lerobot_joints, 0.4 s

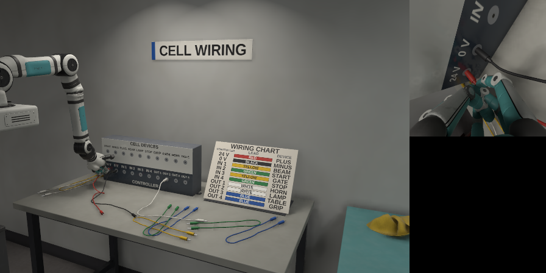R joints -2 76 98 -9 -39 -143, 669 49 71, 69 12 -71, -67 48 -57, 16, tips 0 29 98, 6 1 138, -7 -11 122, -4 5 139, -26 -8 109. Torso joints 953. Base. Camera -720 -1227 643, 89 42 -20, 43 -90 1
{"j1.pos": -2.2, "j2.pos": 76.1, "j3.pos": 97.7, "j4.pos": -8.8, "j5.pos": -38.7, "j6.pos": -142.7, "grip.pos": 10, "thumb_x.pos": 0.0, "thumb_y.pos": 28.5, "thumb_z.pos": 98.0, "index_x.pos": 5.6, "index_y.pos": 0.8, "index_z.pos": 138.4, "middle_x.pos": -7.0, "middle_y.pos": -10.7, "middle_z.pos": 122.0, "ring_x.pos": -4.3, "ring_y.pos": 4.9, "ring_z.pos": 139.0, "little_x.pos": -25.6, "little_y.pos": -8.3, "little_z.pos": 108.5, "t1.pos": 953.3, "forward.pos": 0.0, "left.pos": 0.0, "turn_left.pos": 0.0}

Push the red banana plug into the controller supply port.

{"j1.pos": -2.3, "j2.pos": 76.2, "j3.pos": 98.7, "j4.pos": -8.3, "j5.pos": -40.3, "j6.pos": -143.0, "grip.pos": 11, "thumb_x.pos": 0.0, "thumb_y.pos": 27.6, "thumb_z.pos": 99.9, "index_x.pos": -6.1, "index_y.pos": 2.2, "index_z.pos": 129.3, "middle_x.pos": -9.3, "middle_y.pos": -13.1, "middle_z.pos": 118.3, "ring_x.pos": 4.4, "ring_y.pos": -4.4, "ring_z.pos": 130.4, "little_x.pos": -25.7, "little_y.pos": -8.3, "little_z.pos": 108.5, "t1.pos": 953.3, "forward.pos": 0.4, "left.pos": 0.0, "turn_left.pos": 0.0}
